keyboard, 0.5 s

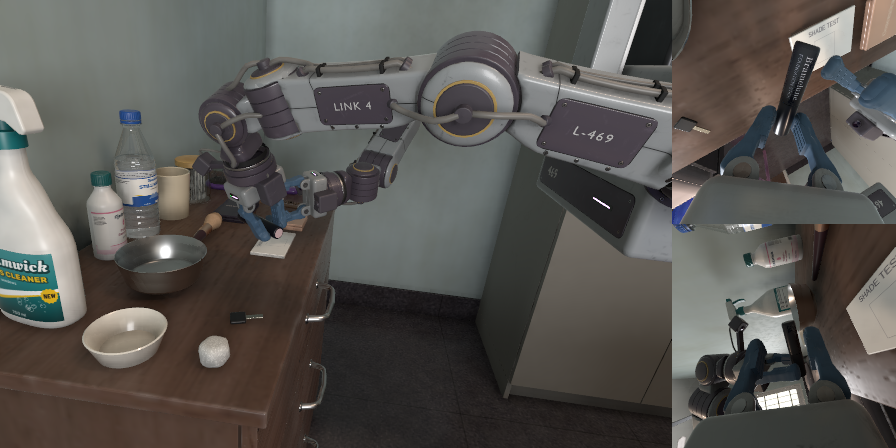R -83 231 637, -84 13 -52, 8 99 12, 43. L -78 237 559, 24 92 30, 62 -38 69, 18. Camera 322, 3 38 93, 100 -9 0

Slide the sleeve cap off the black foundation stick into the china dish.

L> d2 r4 w8 i1 q5 l2 x17
